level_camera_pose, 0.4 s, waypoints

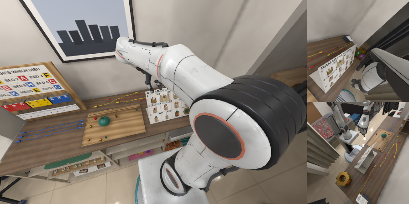R 20 421 491, 7 100 -7, 88 -3 48, 20, tips 21 38 177, 22 96 178, 9 62 105, -14 57 94, -30 55 84. Base. Head -15 48. Camera 1596, 0 74 67, 100 0 0
R505605373507600493588497548020t500500500i500500500m500500500r500500500l500500500 B500500500 E500500

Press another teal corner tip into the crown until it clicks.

R476627361505599488596499528020l501500500
